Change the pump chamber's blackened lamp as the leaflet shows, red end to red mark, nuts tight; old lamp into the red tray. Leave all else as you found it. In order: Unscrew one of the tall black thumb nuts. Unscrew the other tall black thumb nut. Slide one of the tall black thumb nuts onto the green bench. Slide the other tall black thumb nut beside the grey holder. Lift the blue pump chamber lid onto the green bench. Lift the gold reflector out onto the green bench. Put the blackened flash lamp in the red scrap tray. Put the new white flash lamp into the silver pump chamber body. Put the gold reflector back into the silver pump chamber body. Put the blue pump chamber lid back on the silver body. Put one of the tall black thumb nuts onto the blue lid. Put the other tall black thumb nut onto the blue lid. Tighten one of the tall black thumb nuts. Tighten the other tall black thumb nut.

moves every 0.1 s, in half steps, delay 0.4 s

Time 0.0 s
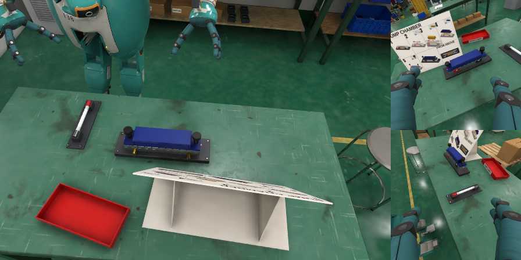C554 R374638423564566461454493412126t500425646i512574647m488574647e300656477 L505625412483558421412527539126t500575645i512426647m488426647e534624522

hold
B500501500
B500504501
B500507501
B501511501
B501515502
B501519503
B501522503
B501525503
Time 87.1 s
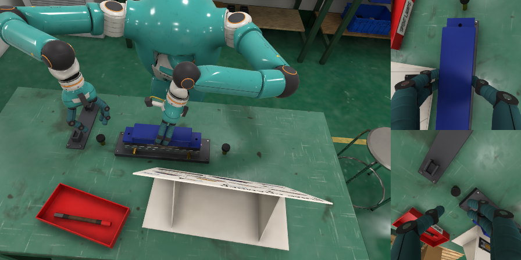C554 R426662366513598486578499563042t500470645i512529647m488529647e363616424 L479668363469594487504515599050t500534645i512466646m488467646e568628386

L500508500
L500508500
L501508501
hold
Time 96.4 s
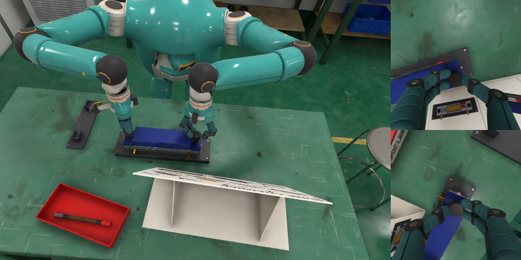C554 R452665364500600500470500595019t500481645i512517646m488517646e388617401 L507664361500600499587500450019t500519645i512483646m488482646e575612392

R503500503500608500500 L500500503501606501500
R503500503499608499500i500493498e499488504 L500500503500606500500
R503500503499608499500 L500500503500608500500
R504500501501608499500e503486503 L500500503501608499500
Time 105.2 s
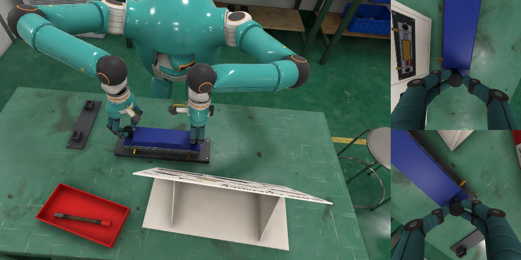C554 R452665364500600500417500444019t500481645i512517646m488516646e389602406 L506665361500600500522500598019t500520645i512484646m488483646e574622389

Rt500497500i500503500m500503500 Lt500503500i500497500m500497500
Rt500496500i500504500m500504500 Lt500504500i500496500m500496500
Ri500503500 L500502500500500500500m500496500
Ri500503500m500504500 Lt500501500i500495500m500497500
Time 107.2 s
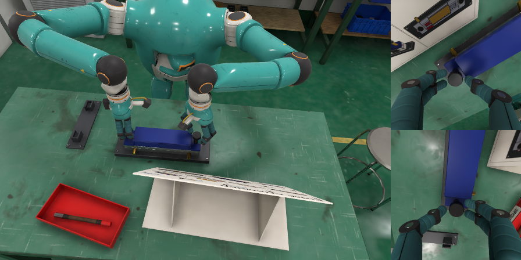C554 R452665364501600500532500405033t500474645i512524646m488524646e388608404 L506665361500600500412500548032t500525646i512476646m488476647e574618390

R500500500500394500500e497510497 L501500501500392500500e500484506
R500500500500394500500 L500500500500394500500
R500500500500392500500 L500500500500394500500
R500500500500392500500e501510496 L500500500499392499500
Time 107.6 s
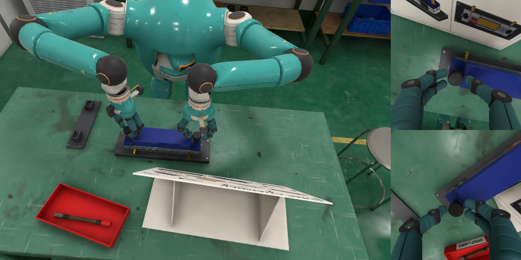C554 R452665365500600501586500449033t500474645i512524646m488524646e388610403 L506665361500600500402500478032t500525646i512476646m488476647e574616390

R500500500500394500500 L500498500499392499500
R500500500500394500500 L500500500500394500500
R500502500500392500500e499508499 L500502500500392500500
R501500499500392500500 L500500500500392500500e500484506
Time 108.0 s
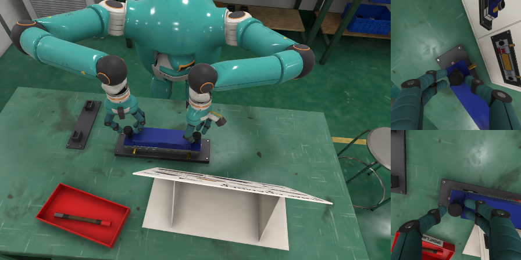C554 R452665365500600501592500538033t500474645i512524646m488524646e388614402 L506665361500600500458500409032t500525646i512476646m488476647e574613391

R500498500499392501500 L500498500499394501500
R500500500499394501500 L500500500499394499500
R500502500500394500500t500504500i500497500m500497500e499508499 L500500500500392500500t500496500i500503500m500504500
R500500500501392501500t500508500i500494500m500494500 L500500500500392500500t500495500i500510500m500505500
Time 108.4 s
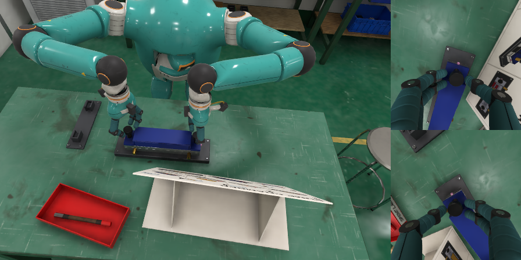C554 R452665365500600500535499594033t500474645i512524646m488524646e388616401 L506665361500600500539500408032t500525646i512476646m488476647e574610392

R500500500501400501500t500503499i500498500m500498500 L500500500500400500500t500495500i500504500m500505500
R500500500500438500500t500500501i500498500m500499500 L499502501500438500500t500500499i500504500m500505500
Rt500499500i500496500m500497500 L499500501t500501500i500504500m500505500
Lt500496499i500501500m500501500
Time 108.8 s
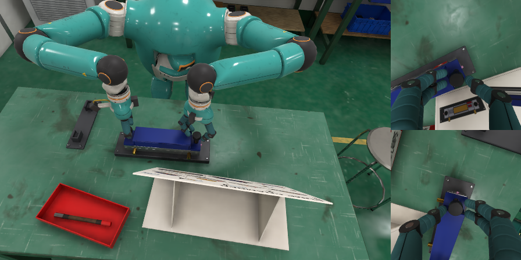C554 R452665364500600500455500589029t500476645i512523646m488522646e388618401 L506665361500600500594500465029t500523646i512477646m488478647e574607393

R500500500500500500500i500496500m500496501 Lt500491498i500504499m500503499
Ri500501500m500497501 Lt500490497m500503498
R500500500500508500500t500504499i500498499m500499500 L500500500500508500500t500490497i500504498m500505498
R500500500500546500500t500507498i500495498m500498498e500492503 L500500500500546500500i500505498m500506498e500500500
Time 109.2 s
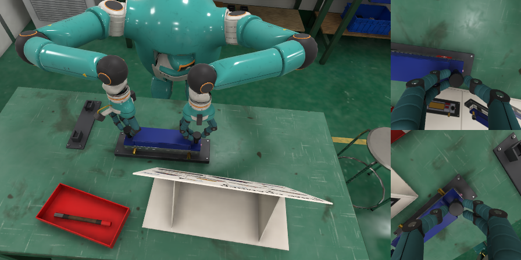C554 R452665365500600500425500566024t500477646i512519646m488519646e388620400 L506665361500600500600500502023t500523646i512484646m488483647e574607393

R500500500500586500500m500497498 L497500500500586500500t500490497i500506498m500507498
R500500500500604500500t500507498i500494498m500496498 L497498500500604500500t500489496i500507498m500508497
R500500500499608499500t500508497i500493498m500495498e499486504 L497498500500606500500t500487495i500507497m500508497
R499500501499608499500t500509497 L497500500501608501500
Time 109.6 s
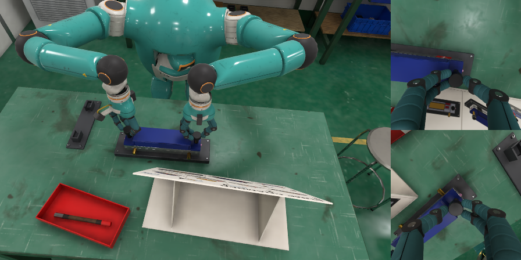C554 R452665365500600500430500572022t500478645i512518646m488517647e388619401 L506665361500600500600500495020t500520645i512484646m488482646e574607393

R499500501500606500500t500510496i500491497m500494498 L497500500501608501500
R500500500500606500500t500512496m500493498e500488503 L497498500500608500500e501508499
R499500501500608500500 L496498501500608500500
R500500503500608500500 L497498503500608500500
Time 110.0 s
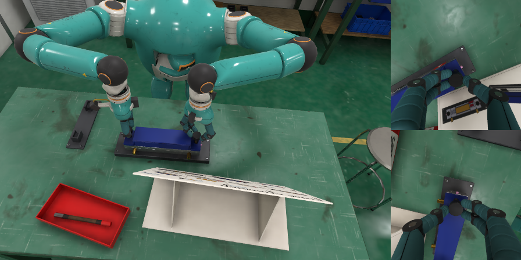C554 R452665364500600500501500600020t500479645i512517646m488516646e387617401 L506665361500600500568500426019t500520645i512485646m488483646e575610392

R500500503501608499500m500494498e499488504 L497498503501608501500
R500500503499608499500 L497498503503608500500
R500500503499606499500 L497498503500608500500
R500500503500606500500e500486506 L497498503500608500500e500508497
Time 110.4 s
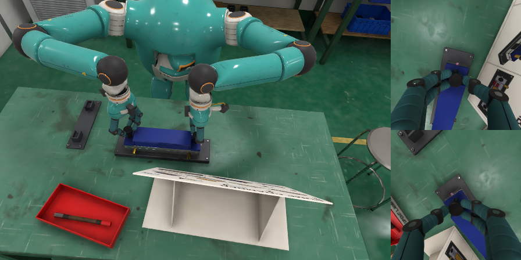C554 R452665364500600500567500575020t500480645i512517646m488516646e388615402 L506665361500600500502500400019t500520645i512484646m488483646e575612392

R500500503500608500500 L499498504501608499500
R501500504500608500500 L499498504501608499500
R503500503499606499500e501486504 L499498504501608501500
R503500503499606499500 L499498504501608501500
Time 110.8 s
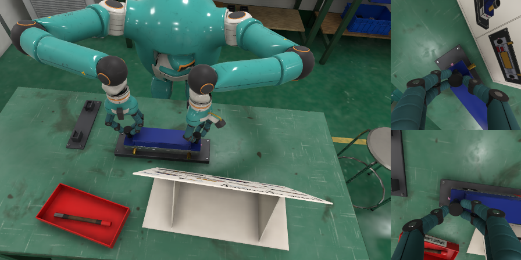C554 R452665364500600500600500492019t500480645i512517646m488516646e388612403 L506665361500600500422500438019t500520645i512484646m488483646e575615391

R503500503501608499500 L500498503501608499500e499504499
R501500501501608499500e503482506 L500498503501608499500
R503500503499606499500 L500498503500606500500
R503500503500606500500 L501498501501606501500
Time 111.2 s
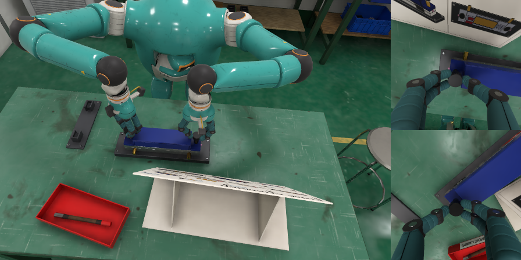C554 R452665364500600500562500422019t500480645i512517646m488516646e388609404 L506665361500600500401500515019t500519645i512484646m488482646e574618390

R503500500500608500500 L501498501501608499500
R503500500500608500500e504484504 L501498501500608500500
R503500500500608500500 L501498501501608501500t500491497i500507498
R503500500500608500500 L501498499501608499500t500489497i500508498m500509497
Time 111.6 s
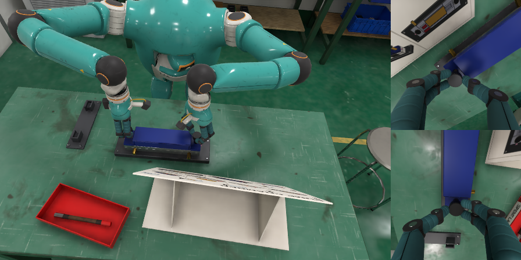C554 R452665364500600500485500401019t500480645i512517646m488516646e388606405 L506665361500600500444500583019t500519645i512484646m488482646e574620389

R501500501500606500500t500508497i500492498m500495499e506482506 L501498499501606499500t500491497i500506498m500508497e499502499
R500500500500606500500t500503499i500497499m500498499 L500498500500606500500t500497499i500502499m500502499
R500500500500600500500t500499500i500501500m500501500 L500498500500600500500t500500499i500499500m500499500
R500500500500562500500t500498500i500502500m500502500 L500498500500562500500t500502500i500497500m500497500
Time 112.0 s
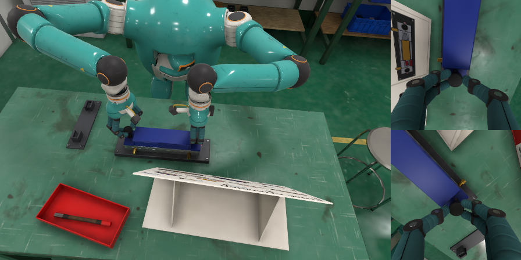C554 R452665364500600500423500436019t500480645i512517646m488516646e389603405 L506665361500600500512500599019t500519645i512484646m488482646e574622389

R500500500500522500500t500497500i500503500m500503500 L500500500500522500500t500503500i500496500m500496500
Rt500497500i500504500m500504500 L500500500t500503500i500496500m500496500
R500500500i500503500
R500500500500492500500i500503500m500504500 L500500500500492500500i500497500m500498500
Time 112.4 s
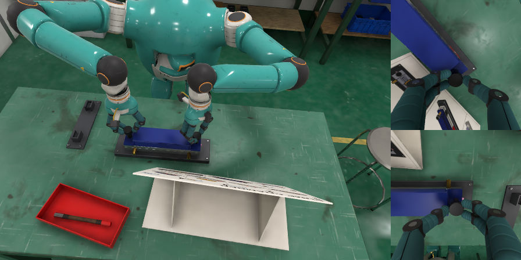C554 R452665364500600500401500515022t500479645i512519646m488518646e390600406 L506665361500600500583500556022t500521645i512483646m488481646e574623389

R500500500500454500500t500499500e500500500 L500500500500454500500t500501500i500497500m500498500
R500500500500414500500 L500500500500414500500
R500500500500396500500t500499500i500501500 L500500500500396500500
R500502500500392500500 L500500500500392500500e500486503
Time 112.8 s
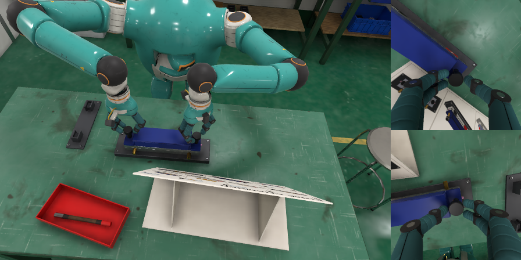C554 R452665365500600500402500519029t500476645i512522646m488521646e390600406 L506665361500600499585500553029t500524645i512479646m488477646e574623389

R500500500500392500500 L500500500499392501500
R500500500500394500500e497512497 L500500500499394501500
R500502500500394500500 L500502500500394500500
R499498499500392500500 L500500500500392500500e500486503
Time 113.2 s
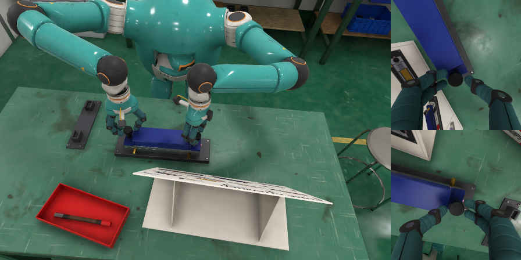C554 R452665365500600500410500456032t500475645i512524646m488524646e389603405 L506665361500600500536500593032t500525645i512476646m488476646e574621389

R499498499500392500500 L500498500499392499500
R500500500500394500500 L500500500499392499500
R500502500500394500500e499514496 L500502500499394501500
R500500500500392500500 L500500500499394501500
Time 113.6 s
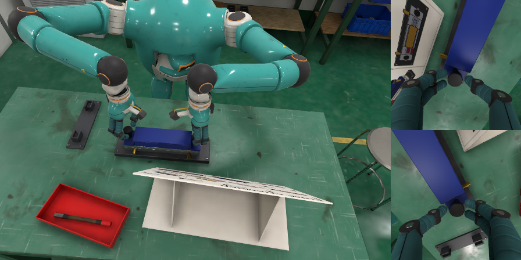C554 R452665365500600500471500404032t500475645i512524646m488524646e388606404 L506665361500600501456500590032t500525645i512476646m488476646e574619389

R501500501500392500500e500508497 L501500501500392500500
R500500500500394500500 L500500500500392500500
R500500500500394500500 L500500500499394499500e497484503
R500500500501392501500 L500500500499394499500
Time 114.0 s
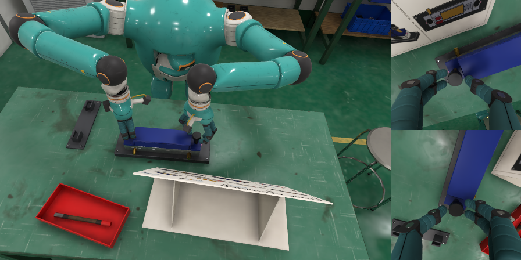C554 R452665364500600500550500413032t500475645i512524646m488524646e388610403 L506665361500600500404500529032t500525645i512476646m488476646e574618390

R500500500500392503500e501510496 L500498500499392501500
R500500500500392500500 L500500500499392501500
R500500500500392500500 L500500500500392500500
R499500499500394500500e500508497 L500500500500392500500e499484504
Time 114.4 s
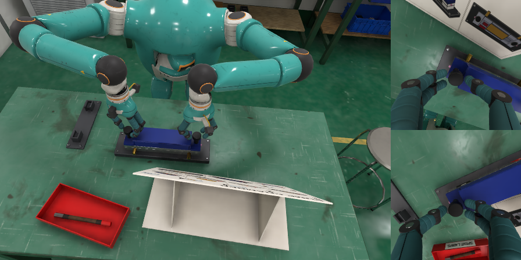C554 R452665365501600500597500478032t500475645i512524646m488524646e388612402 L506665361500600500413500450032t500525645i512476646m488476646e574615391

R500500500500394500500 L500500500500394500500
R500500500500394500500 L500500500500394500500
R500502500500392500500e500510497 L500500500500392500500
R500500500500392500500 L500500500499392499500
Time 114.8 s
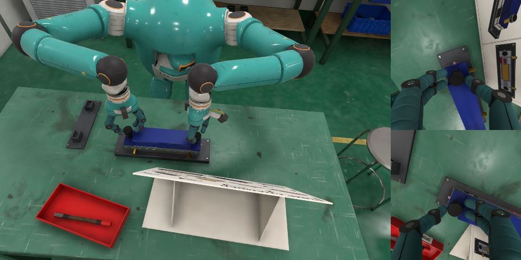C554 R452665365500600500588500548032t500475645i512524646m488524646e388614402 L506665361500600500468500405032t500525645i512476646m488476646e575613391

R500500500499392501500 L500500500499394499500
R500500500499394501500t500503500i500496500m500497500e503508497 L500500500500394500500t500496500i500503500m500504500e496484504
R500500500501394501500t500507500i500493500m500494500 L500500500500392500500t500495500i500509500m500510500
R500498500501400501500t500503500i500497500m500498500 L500500500500400500500t500495500m500505500
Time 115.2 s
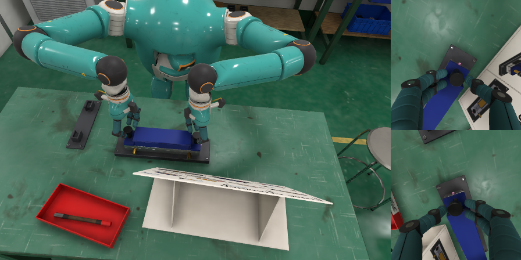C554 R452665364500600500515500599032t500475645i512524646m488524646e387617401 L506665361500600500557500418032t500525645i512476646m488476646e574610392

R500500500500438500500t500499500i500498500m500498500 L500500500499438501500t500501500i500504500m500505500
Rt500499500i500495500m500496500 Lt500498499i500499500m500501500
R500500500500496500500 Lt500493498i500502499m500504499
Rm500496500 Lt500488496i500506498m500508497
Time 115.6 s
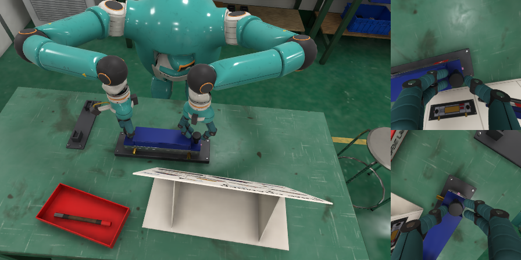C554 R452665364500600500439500579025t500478645i512520647m488520646e388620400 L506665361500600500599500484024t500522646i512481646m488481647e574607393

Rt500503499i500498499m500499500 Lt500488496i500507498
R500500500500508500500t500506498i500496498m500498499e496492504 L497498500500508500500t500488496i500507498m500509497
R500500500499546499500t500509497i500493497m500495498e500488503 L497498500500546500500m500509497
R500500500499588499500 L500500500500586500500t500487496m500510497
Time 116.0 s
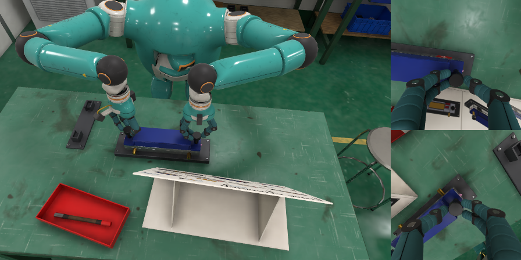C554 R452665365500600500425500566023t500477645i512517647m488517646e388620400 L506665361500600500600500502021t500521645i512483646m488482647e574607393

R500500500500604500500t500508498i500493498m500494498 L500498500500604500500i500506498e500506497
R500500500500606500500i500493498 L497498500501608499500
R500500500500608500500t500510497i500492497m500493498 L497500500500608500500t500487495
R500500500500608500500t500508497m500494498e499488504 L497500500501608501500
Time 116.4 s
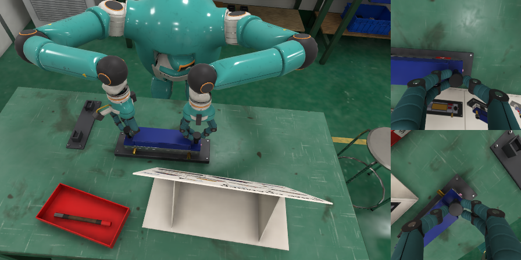C554 R452665364500600500443500582020t500479645i512517646m488517646e387619401 L506665361500600500598500479019t500521645i512485646m488483646e574608393

R501500501500606500500t500510497m500494498 L497500500501608501500
R499500501499606499500t500511496i500491497m500493498 L496500501500608500500
R499500501499608499500t500512496e499486504 L496498501500608500500e500510497
R501500501500608500500 L497498503500608500500
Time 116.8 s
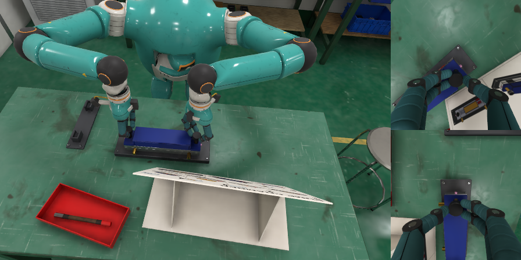C554 R452665364500600500522500598020t500479645i512516646m488516646e388616401 L506665361500600500551500414019t500520645i512485646m488483646e575611392

R500500503501608499500 L497500503500608500500
R500500503500608497500e499486504 L497500503503608500500e497508497
R500500503500608500500 L497498503503606500500
R500500503500606500500 L499498504500606500500
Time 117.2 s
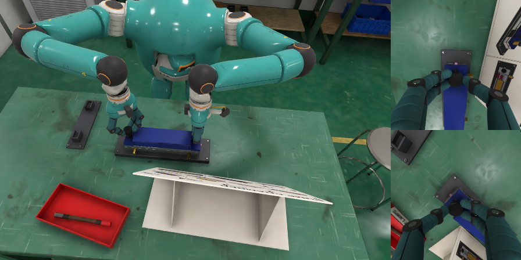C554 R452665364500600500586500551019t500479645i512516646m488516646e388614402 L506665361500600500472500404019t500520645i512485646m488483647e575613391

R501500501500606500500e501486504 L499498504500608500500
R501500501500608500500 L499500504501608501500
R500500503500608500500 L499500504503608500500
R501500501499606499500e500486506 L500498503501608499500e497506497
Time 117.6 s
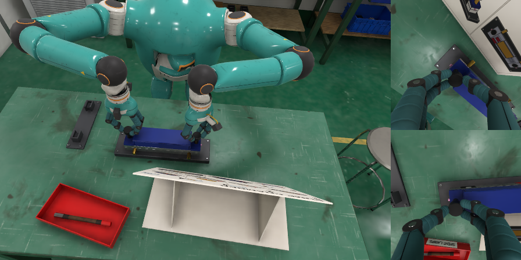C554 R452665364500600500596500471019t500480645i512516646m488516646e388611403 L506665361500600500411500455019t500520645i512484646m488483647e575616391

R503500503499606499500 L500498503500608500500
R503500503500608500500 L500498503500608500500
R501500501500608500500e504484504 L500498503503608500500
R501500501500608500500m500492497 L501498501503608500500
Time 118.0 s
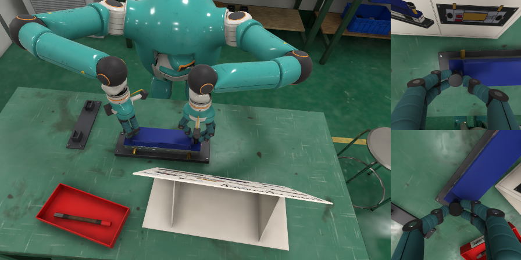C554 R452665364500600500545500410019t500480645i512516646m488516646e388608404 L506665361500600500406500535019t500520645i512484646m488483647e574618390

R501500501500608500500 L501498501500608500500e499504499
R501500501500606500500 L501500501500606500500
R501500501499606499500e503484506 L501498501501606501500
R501500501499608499500t500508497i500493498m500494498 L500498500503608500500t500491497i500506498m500509497
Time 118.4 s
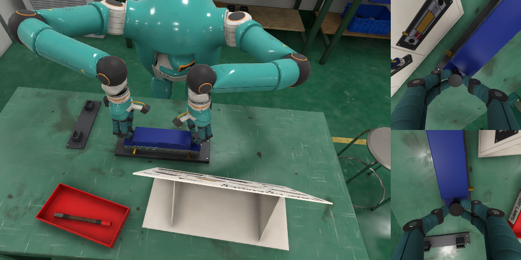C554 R452665364500600500465500406019t500480645i512516646m488516646e389605405 L506665361500600501462500593019t500520645i512484646m488483647e574621389

R501500501500608500500t500503499i500497499m500498499 L500500500500608500500t500497499i500502499m500503499
R501500501500600500500t500499500i500501500m500501500e507484504 L500498500500600500500t500501500i500499500m500499500
R500500500500562500500t500498500i500502500m500502500 L500498500500562500500t500502500i500497500m500497500
Rt500497500i500503500m500503500 L500500500t500503500i500496500m500496500
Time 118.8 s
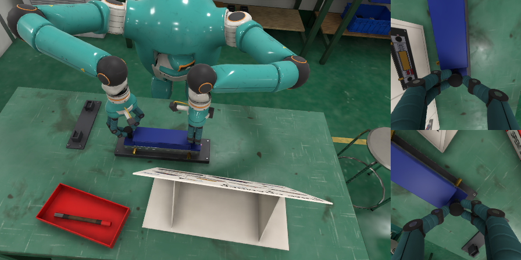C554 R452665364500600500408500462019t500480645i512517646m488516646e389602406 L506665361500600500542500591019t500520645i512484646m488483647e574623389

R500500500t500496500i500504500m500504500 Lt500503500i500496500m500496500
R500500500500500500500 L500500500501500499500t500504500i500494501m500495500
Rt500499500i500503500m500504500 Lt500501500
Ri500502500 L500500500500500500500
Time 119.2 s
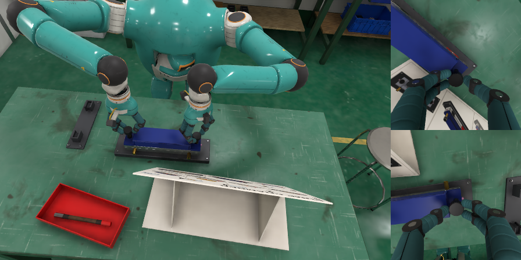C554 R452665364500600500402500518023t500479645i512519647m488518646e390600406 L506665361500600500584500554023t500522646i512483646m488481647e574624389

R500500500500492500500t500499500i500502500 L500500500500492500500
R500500500500454500500 L500500500500454500500e501490501
R500500500500414500500 L500500500499414501500
R500500500500398500500m500501500 L500500500497396500500
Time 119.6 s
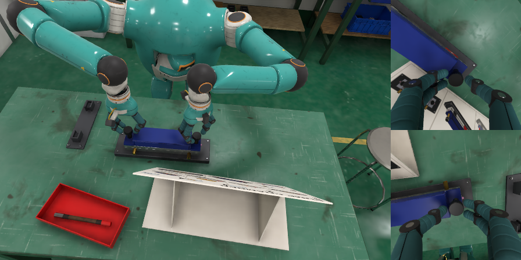C554 R452665365500600500402500519031t500475645i512523647m488523646e390600406 L506665361500600500585500553032t500526646i512477647m488476647e573624388

R500500500500394500500e496516496 L500502500500394500500t500501500
R500500500500392500500 L500500500500394500500
R500500500500392500500e497512497 L500500500500392500500e501486501
R499500499500394500500 L500500500499392501500
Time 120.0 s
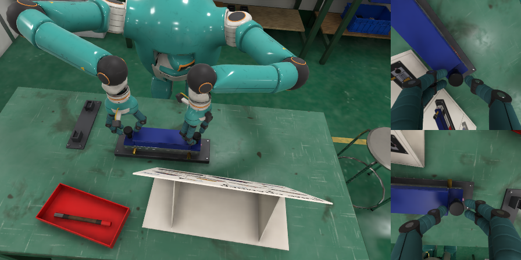C554 R452665365500600500403500475033t500474645i512524647m488524646e389603405 L506665361500600500554500584032t500525646i512476647m488475647e574622389

R499500499500394500500 L500498500499392499500
R500500500500392500500e499512496 L500500500499394499500
R500500500500392500500 L500500500500394500500
R500500500500392500500 L500500500499392501500
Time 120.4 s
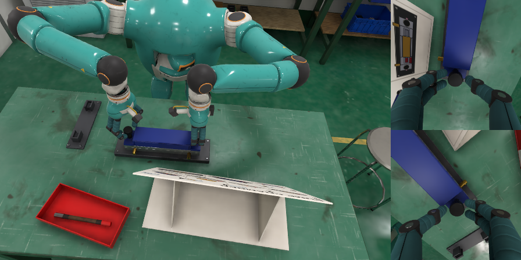C554 R452666365500600500452500412033t500474645i512524647m488525646e388606405 L506665361500600500475500597033t500526646i512476647m488475647e574620389

R500502500500394503500e500512494 L500500500499392501500e503484506
R500500500500394500500 L500500500500394500500
R501500501500392500500 L500500500500394500500
R500500500500392500500e500510497 L500502500499392499500
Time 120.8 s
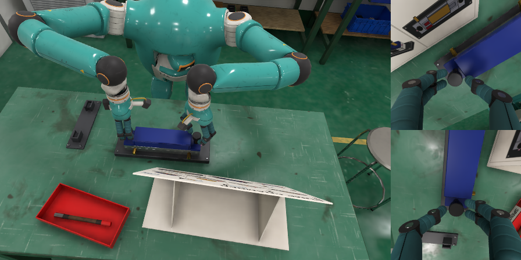C554 R452665364501600500532500405033t500474645i512524647m488525646e388609404 L506665361500600500412500548033t500526646i512476647m488475647e574619390

R501500499500392500500 L500500500499392499500
R500498500500394500500 L500498500500394500500e501486504
R500500500501394501500 L500498500500394500500
R500502500499392501500e500510497 L500500500500392500500
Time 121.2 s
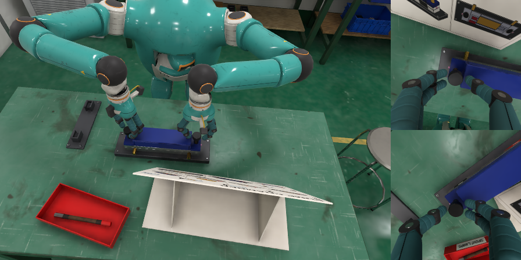C554 R452666365500600500591500459033t500474645i512524647m488525646e388612403 L506665361500600500405500469033t500526646i512476647m488475647e574616390

R499502499500392500500 L500502500500392500500
R499498499500394500500 L500500500497392500500
R500500500500394500500e500506497 L500500500499392499500e500484506
R501500501500392500500 L500500500500394500500
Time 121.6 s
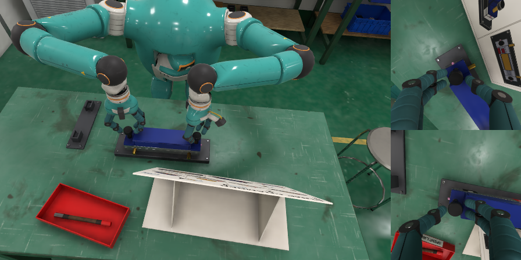C554 R452666365500600501592500538033t500474645i512524647m488525646e388614402 L506665361500600500458500409033t500526646i512476647m488475647e574613391

R500500500500392500500 L500498500500394500500
R500500500499394501500e499508499 L501500501500392500500
R500500500499394501500t500503500i500496500m500496500 L500500500500392500500t500495500i500505500m500505500
R500500500501392501500t500511500i500488500m500489500 L500500500499394499500t500488500i500513500m500513500
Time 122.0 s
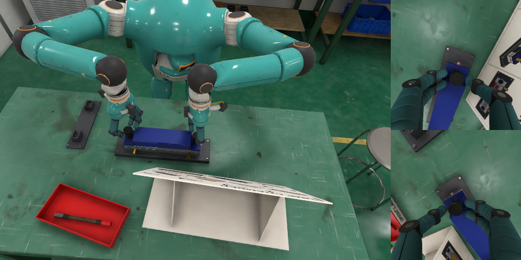C554 R452666364500600500535500594033t500474645i512524647m488525646e387617401 L506665361500600500538500408033t500526646i512476647m488475647e574611392

R500502500501400501500t500511500i500488500m500489500e503508497 L500502500499400499500t500488500m500513500e497484506
R500500500500438500500t500503500i500499499m500496500 L499500501500438500500t500498499i500501499m500501499
Rt500505497i500496497m500498498 L499500501t500490494i500505496m500504496
Rt500516492i500488494m500490495 L499502501500498500500t500480489i500513493m500513493
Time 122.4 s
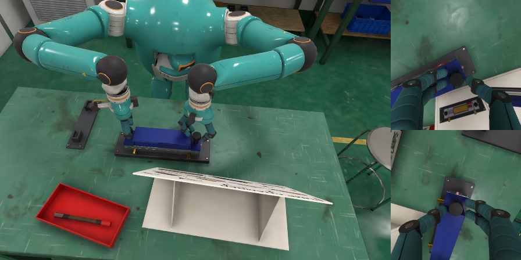C554 R452666365500600500455500589030t500476645i512522647m488523646e388619401 L506665361500600500594500465028t500523646i512479647m488478647e574608393

R500500500500500500500t500525487i500481492m500483492 Lt500475487i500517492m500517492
Ri500481492
R499498501500508500500t500525488i500480492m500482493 L499496501500508500500t500475488i500518493m500518493
R499498501500544500500 L497496503501544501500
